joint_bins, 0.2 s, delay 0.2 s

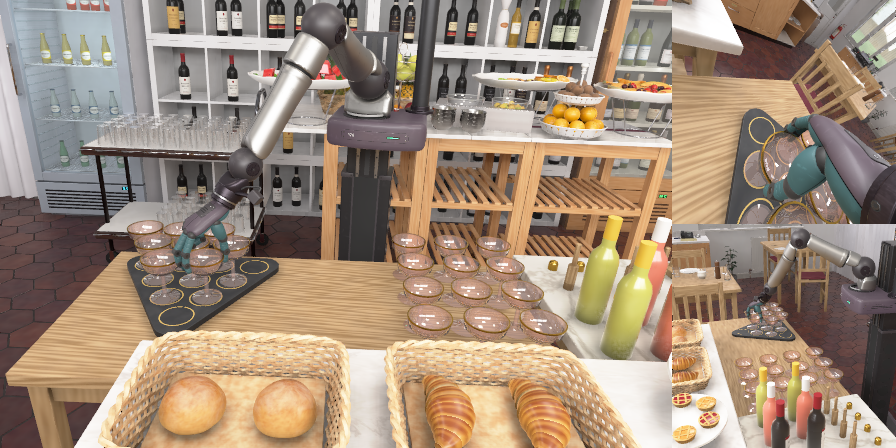R joints 14 66 -18 84 28 -3 0, 599 -290 115, -1 -2 -100, 71 -70 0, 75, tips 15 0 125, 24 89 125, 6 91 125, -10 43 56, -22 42 51. Torso joints 817. Base. Camera 1530 151 639, -91 -14 -39, -17 98 4

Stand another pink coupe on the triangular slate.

128 128 128 128 128 128 128 212 128 110 127 129 140 128 128 140 129 128 128 128 128 128 128 128 128 128 128
